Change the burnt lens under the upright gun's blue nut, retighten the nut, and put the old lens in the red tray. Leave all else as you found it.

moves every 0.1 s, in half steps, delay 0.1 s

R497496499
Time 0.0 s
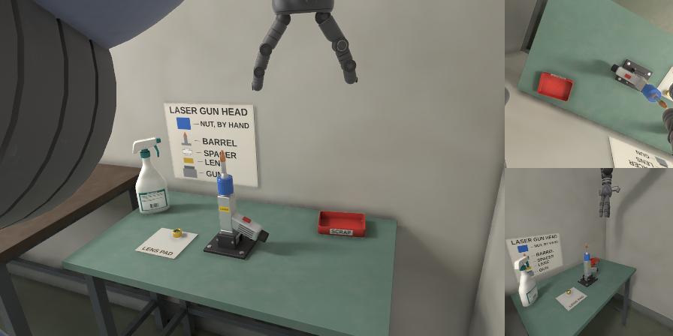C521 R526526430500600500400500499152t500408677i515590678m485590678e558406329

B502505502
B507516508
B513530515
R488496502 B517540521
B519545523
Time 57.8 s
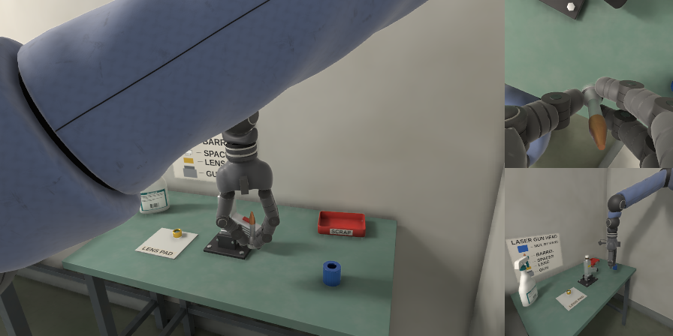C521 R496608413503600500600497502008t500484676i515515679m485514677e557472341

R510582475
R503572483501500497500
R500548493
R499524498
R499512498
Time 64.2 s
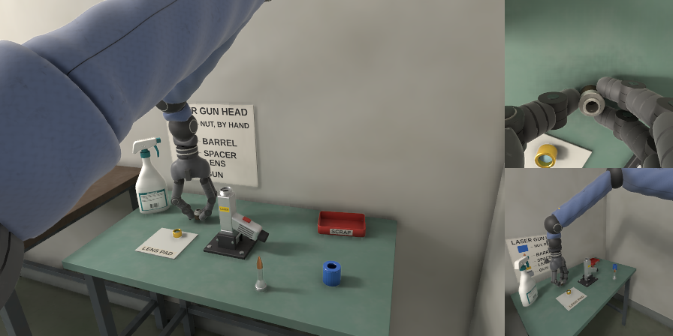C521 R454628486503600500600497502013t500481677i515517678m485516678e503477412

R501508497
hold
hold
Rt500504499i500496499m500497499
Rt500499500i500499500m500499500
Rt500498500i500501500m500502500
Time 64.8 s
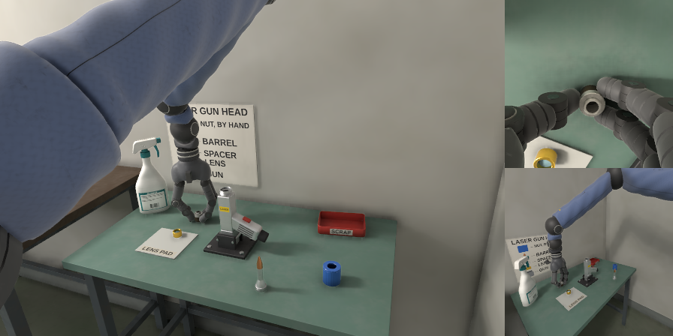C521 R454629486502600500600498502013t500481676i515517679m485516678e504479412

R499500498t500497500i500503500m500503500
R498490497t500496500i500505500m500504500
R498482497t500494501i500507500m500507500
R498484497
Rt500498500i500503500m500503500
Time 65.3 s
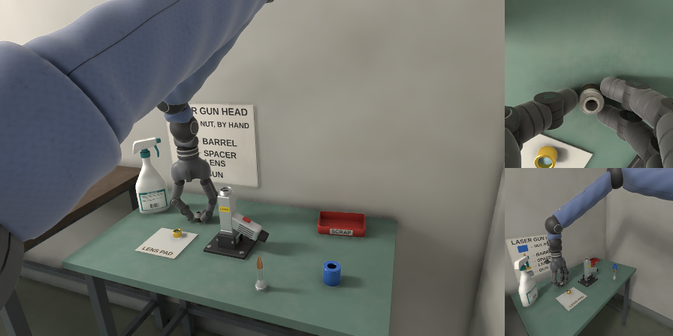C521 R454627486502600500600498502022t500477676i515522679m485521678e503478412

Rm500501500
Ri500499500
Rt500504500i500495500m500495500
R500496500t500505500i500494500
Ri500494500m500494500
Rt500505500i500494500m500494500
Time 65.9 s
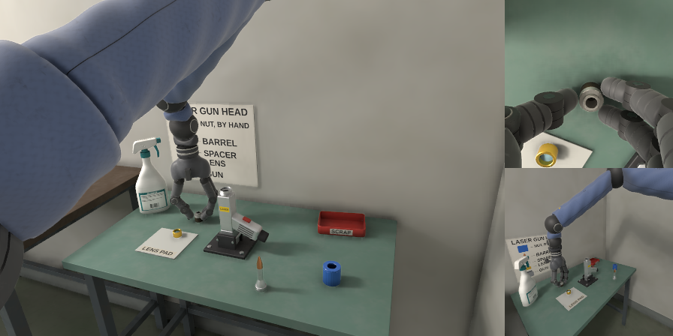C521 R454627486503600500600498502019t500478677i515520679m485520678e503477412

Rt500505500i500494500m500494500
Rt500501500i500498500m500499500
R501496497t500503498i500497498m500497498
R501486497t500506497i500495497m500495497
R497474495t500509496i500494497m500494497
R489468483t500508497
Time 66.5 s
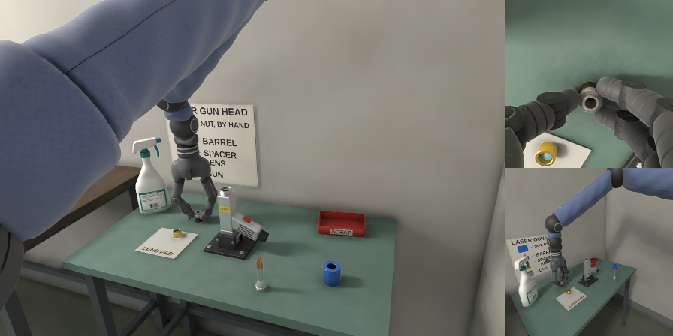C521 R454626486503600500600498502015t500480676i515517678m485517678e504477411

R481468467502500499500e508488487
R470474443i500494498e512488485
R459480427e510488486
R458486425499500498500e506490491
R464492435
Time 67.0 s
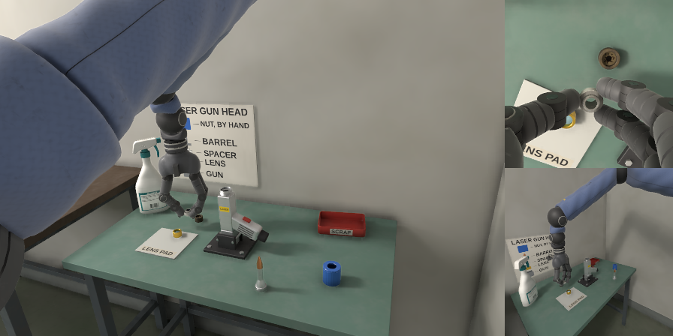C521 R447619475503600501600497502013t500481676i515517678m485516678e506471406

R474506457
R486518478
R494514492
R498502497
hold
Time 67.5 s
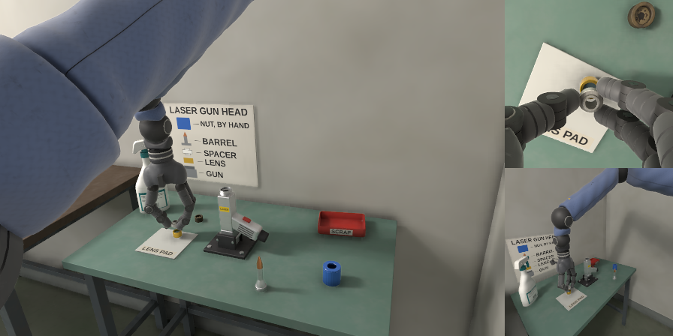C521 R442622465504600500600496502013t500481676i515517678m485516678e506471407

hold
R499498498
R499502498
R500506500
R500506500
R500508500
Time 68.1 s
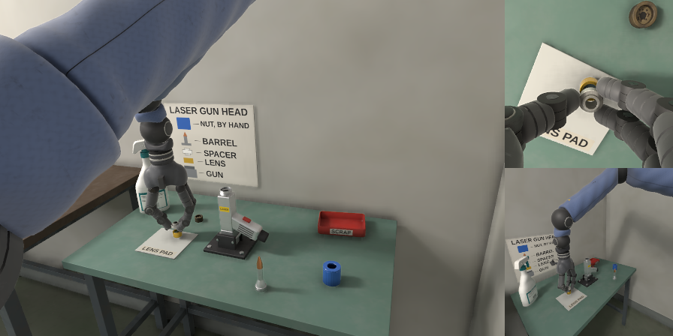C521 R442623465504600500600496502013t500481676i515517678m485516678e506471407

R499508498
R499508498
R499506498
R499506498
R499508498
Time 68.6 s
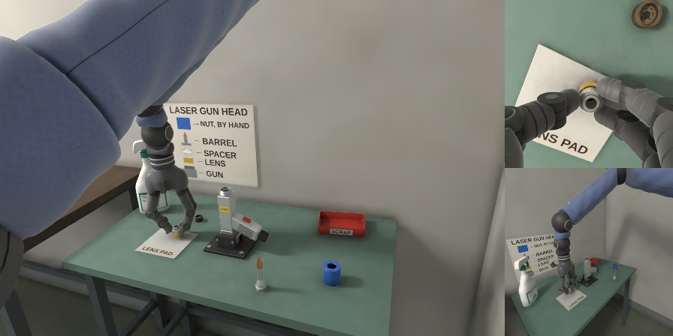C521 R442626465504600500600496502013t500481676i515517678m485516678e505473408

R499508498
R499496498
R499496498
hold
hold
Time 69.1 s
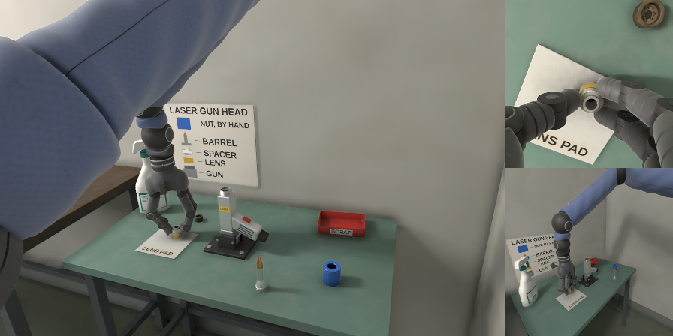C521 R442626465504600500600496502013t500481676i515517678m485516677e505473409

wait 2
R499496498t500506498i500495498m500496499
Rt500503499i500498499m500498499
Rt500499500i500501500m500501500
Rt500498500i500502500m500502500
R499504498t500497500i500503500m500503500
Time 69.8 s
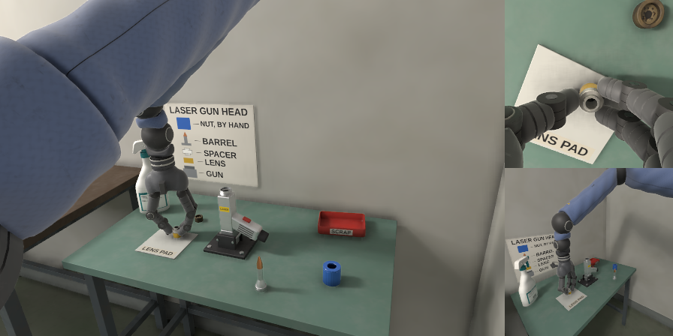C521 R442626465504600500600496502016t500480676i515518678m485518678e505473408

R496510498t500496500i500504500m500504500
hold
R499500498i500504500m500503500
Rm500502500
hold
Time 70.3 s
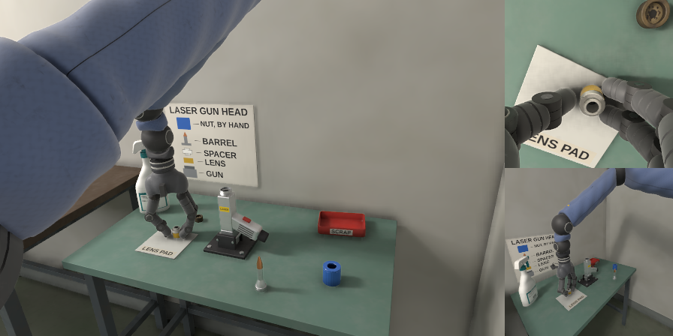C521 R442628465504600500600496502024t500476676i515523678m485522678e505474409

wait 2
Rt500503501i500495500m500496500
R501500497
Rt500504500i500495500m500496500
Rt500505500i500495500m500496500
Rt500505500i500495500m500496500
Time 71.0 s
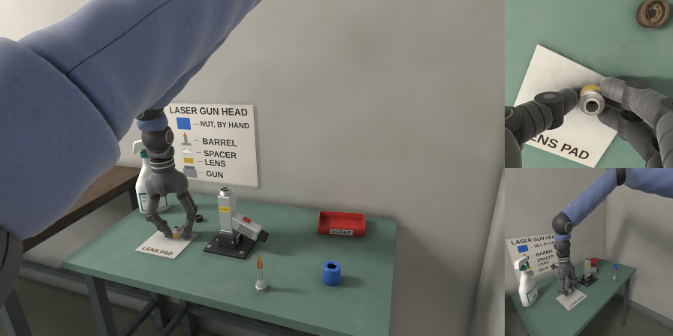C521 R442628465503600500600497502019t500478677i515520678m485519678e505474409

R499498498t500502500i500495500m500496500
R499488498i500499500m500499500
R501472497t500504498i500497498m500498499
R502442496t500508497i500495497m500496498
R506420494t500509497i500494497m500495498e522470468
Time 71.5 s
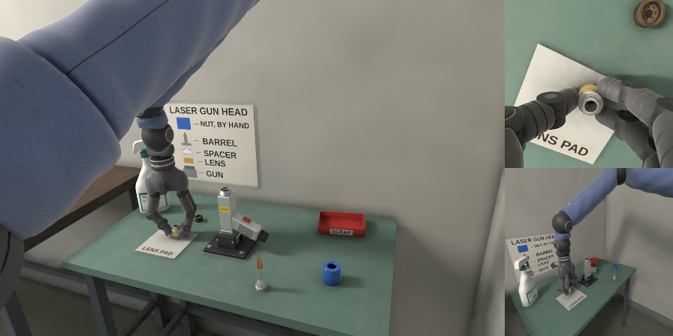C521 R442625465503600500600497502015t500479677i515517679m485517678e505472408

R518408491i500494498e550490460
R530406487e555488452
R545410485m500495498e547476445
R553416479i500493498e547472440
R566426473e554480436
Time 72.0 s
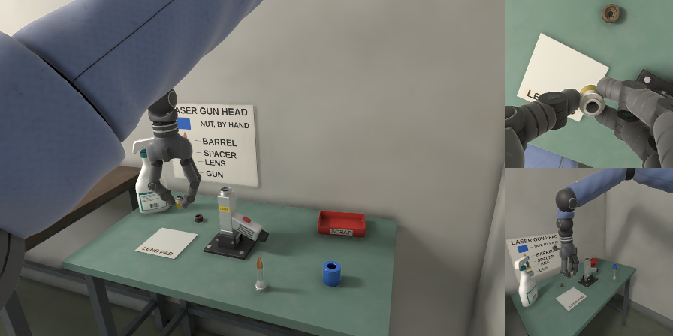C521 R449602462503600501600497502013t500481676i515517678m485517678e517465394

R574434470
R580440469
R580448469
R577460471e543492438
R569474474e537496447
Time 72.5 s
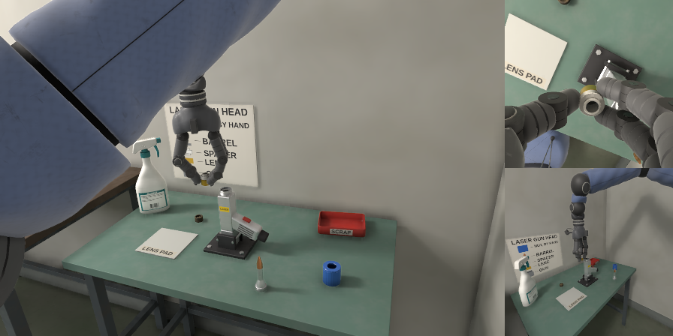C521 R470585454503600501600497502013t500481676i515517678m485516677e532460374

R543500481499500498500
R516522492
R503520498
hold
hold
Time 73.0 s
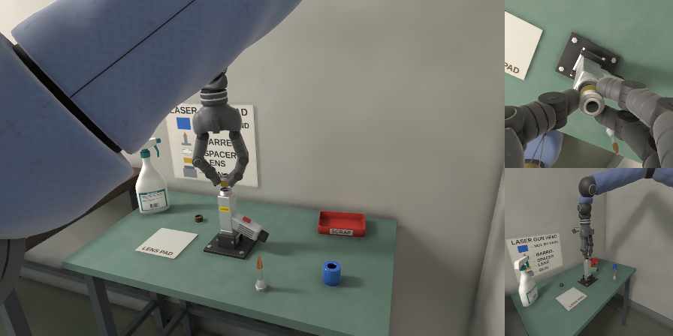C521 R480586451503600500600497502013t500481676i515517678m485516677e538461368

hold
hold
R497502499t500505498i500495498m500497499
R496504498
R496506498t500504498m500498499
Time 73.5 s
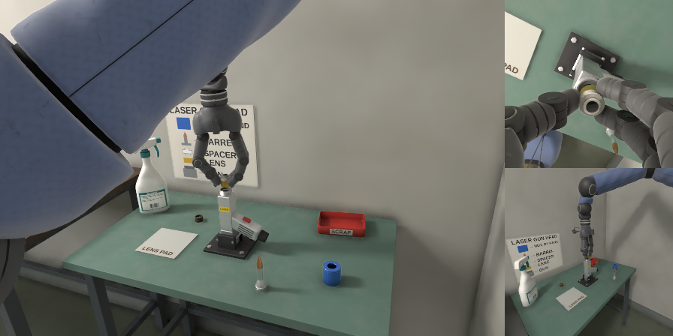C521 R480586451503600500600497502013t500481676i515517678m485517677e538461368

R498506497i500496499
R498506497
R499506498t500504499m500498500
R499506498
R499506498
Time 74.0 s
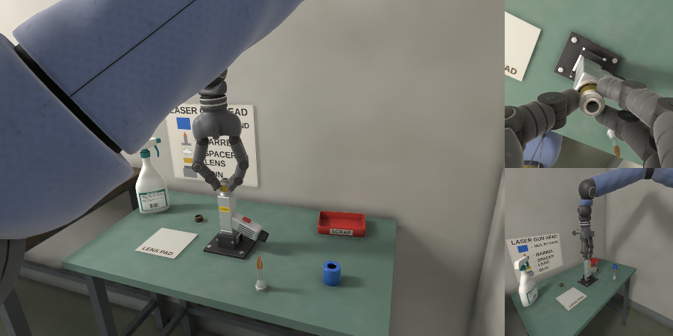C521 R480588450503600500600497502014t500481676i515517678m485517677e538462369

R498506497
R498504497
Ri500497499
R499504498
hold
R499496498
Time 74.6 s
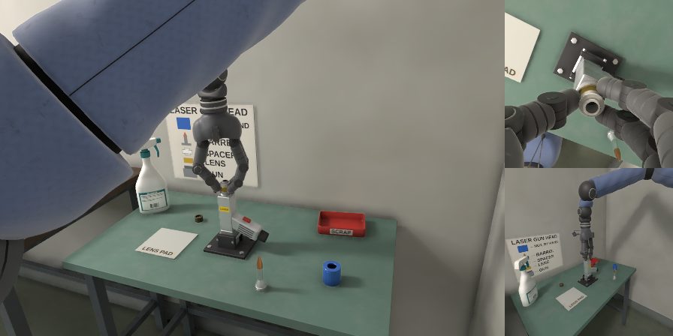C521 R480590450503600500600497502014t500481676i515517678m485517678e538463369

hold
hold
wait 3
Rt500503499
Rt500501500i500499500m500499500
R498496497t500499500i500501500m500501500
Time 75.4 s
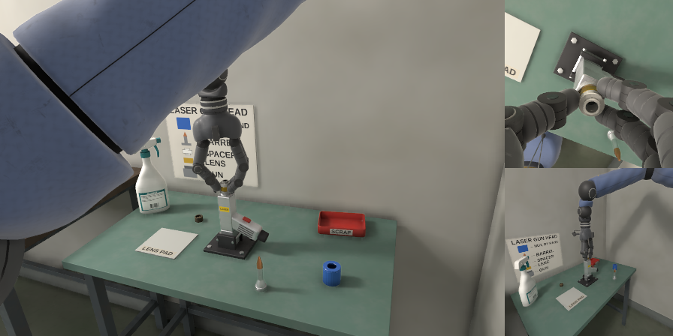C521 R480589450503600500600497502014t500480676i515517678m485517678e538463369

R498494497t500498500i500502500m500502500
R499480498t500497500i500503500m500504500
R499462498t500496500i500504500m500505500
R500452493t500496500i500505500m500505500
R503454483
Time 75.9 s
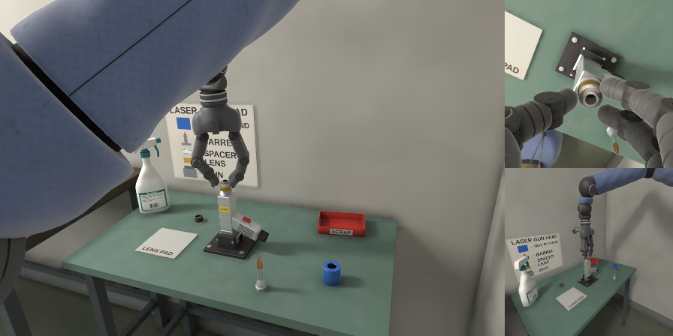C521 R480584450503600500600497502022t500476677i515521678m485521678e538461367

R512480463t500499500
R522512447
R532530429
R534534420e546524443
R533534416e544524440
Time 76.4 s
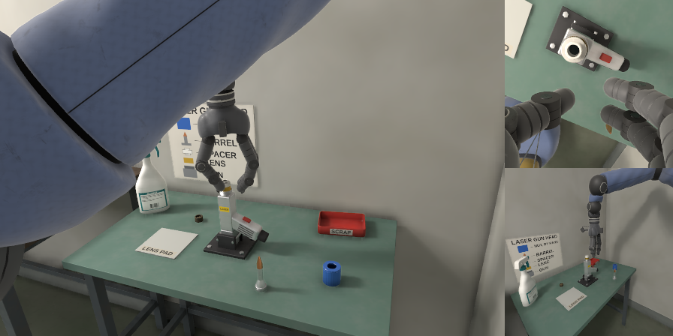C521 R486585437503600500600497502027t500475677i515524678m485524678e546463357

R531534417e551542440
R534536417
R535538419
R530546430e534536449
R522554442e510500465
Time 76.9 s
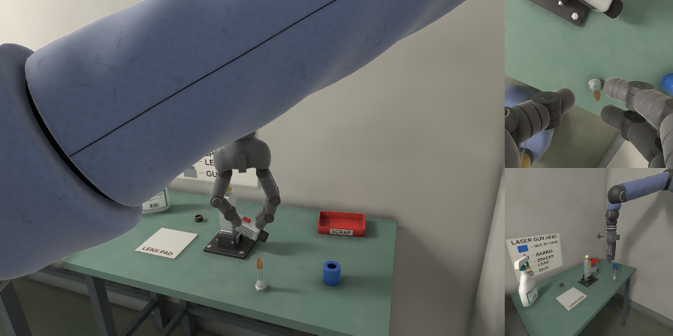C521 R495596414502600501600498502027t500475677i515524678m485524678e560476338

R511546466e495482489
R503536486e496494505
R501518497
R499504498
R499496498
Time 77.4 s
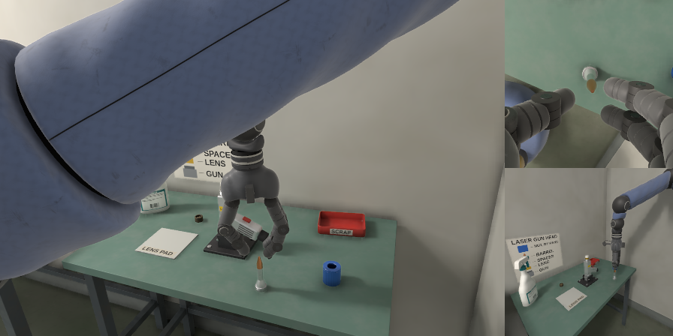C521 R498607408503600500600497502027t500475677i515524678m485524678e560474335

hold
R497498499
R497512499
R500530500
R502552499
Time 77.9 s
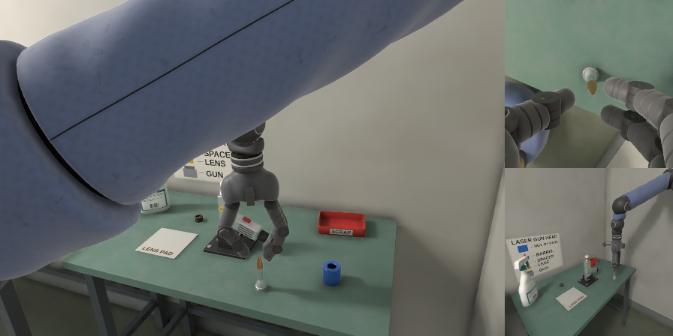C521 R498609408503600500600497502027t500475677i515524678m485524678e561475336

R500566500
R499564498
R499554498
R499538498
R499524498
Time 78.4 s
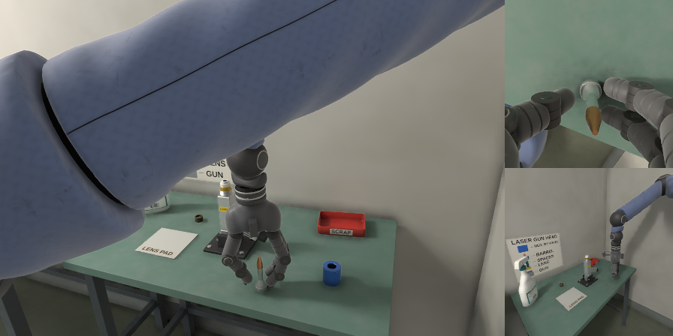C521 R498626408503600499600497502027t500475677i515524678m485524678e562483344

R499510498
hold
R497498499
hold
Rt500504500i500495500m500496500
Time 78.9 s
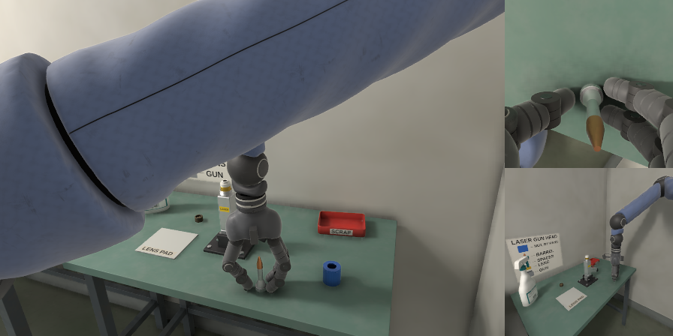C521 R498629408503600500600497502027t500475677i515524678m485524678e562485345

R497498499t500505500m500495500
R497500499t500505500i500495500m500495500
Rt500505500i500494500m500495500
Rt500505500i500495500m500495500
Rt500505500i500494500m500495500
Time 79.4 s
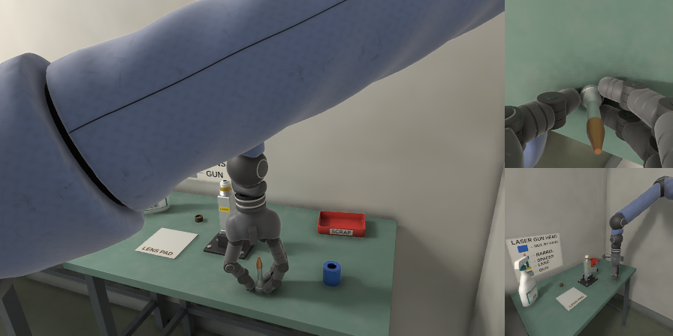C521 R498629409503600500600497502015t500481677i515518678m485518678e562485346

Rt500500499i500499500m500494500
Rt500503499i500497499m500498499
Rt500506498i500496498m500497498
R499498498
R499496498
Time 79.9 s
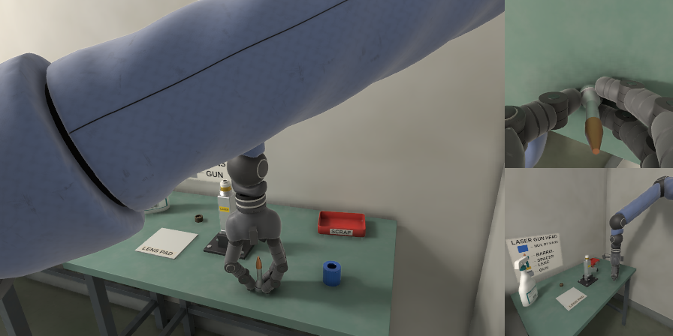C521 R498629409503600500600497502011t500482677i515515678m485515678e562486345

R499492498i500496498m500496498
R499488498
R498486497i500496499m500497499
R498484497
R499488498t500505498i500496499
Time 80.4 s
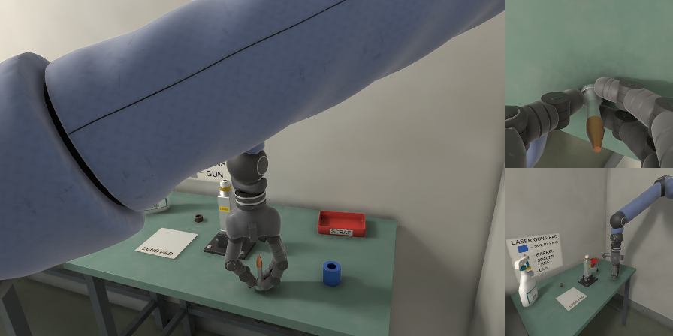C521 R498627408503600500600497502008t500484676i515515678m485515677e562485344

Rm500496499
R497496499t500506498i500495498
Rt500507497m500495499
R499492498i500494498
R499474498t500508497i500493498m500494498
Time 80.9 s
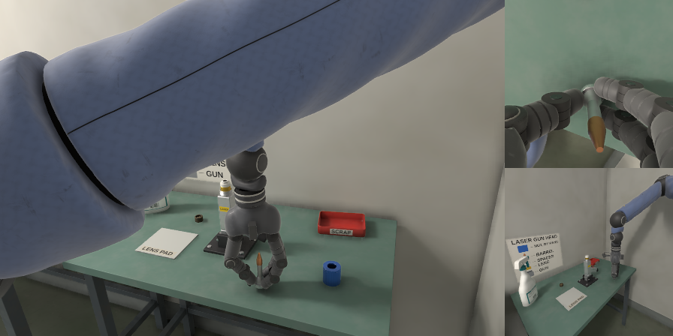C521 R498626408503600500600497502007t500484676i515514678m485514678e562484344

R498452501t500509497
R494424509t500509496i500492497m500493497
R488404518t500510496
R482402534
R477406549
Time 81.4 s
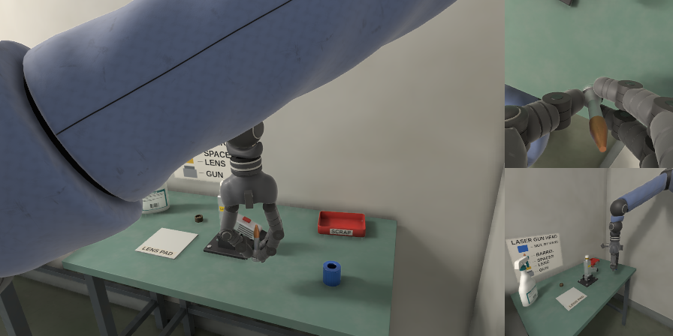C521 R496608412503600500600497502006t500485676i515514678m485514677e560475339

R471414562
R467422570
R465426571
R464426572
R465428571502500499500
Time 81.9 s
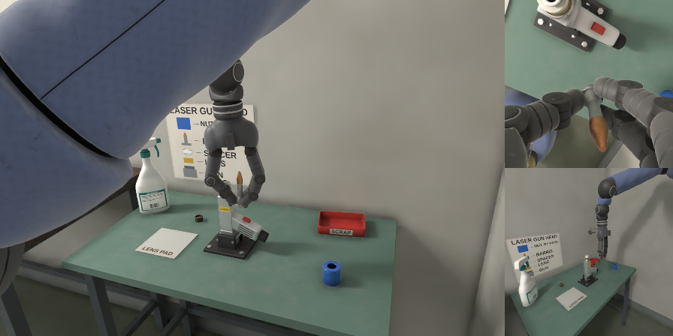C521 R488586430503600500600497502006t500485676i515514678m485514677e546457348

R466432573
R465452574
R468480567e462492554
R482512541
R494530513
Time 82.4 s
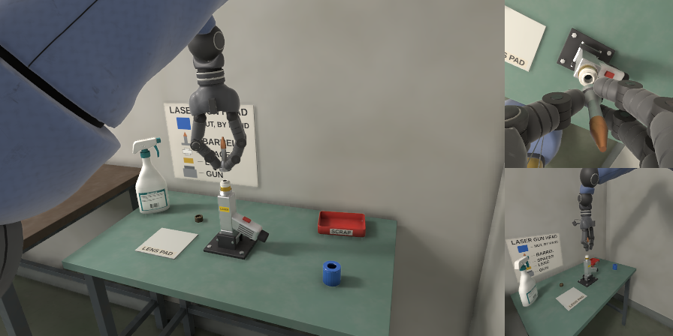C521 R480575450504600500600496502006t500485676i515514678m485513677e530446361

R499522498
hold
hold
R496496498
hold
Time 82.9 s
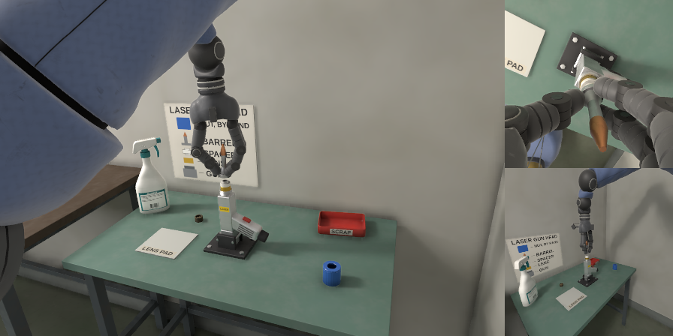C521 R479579451504600500600496502006t500485676i515514678m485513677e530448364

hold
R499498498
R499502498
R499506498
R499508498
R499508498
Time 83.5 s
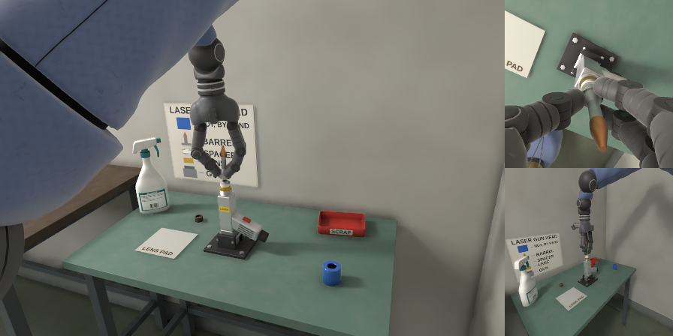C521 R479580451504600500600496502006t500485676i515514678m485513677e530449365

R498506497
R498506497
R499506498
R499504498
R499496498
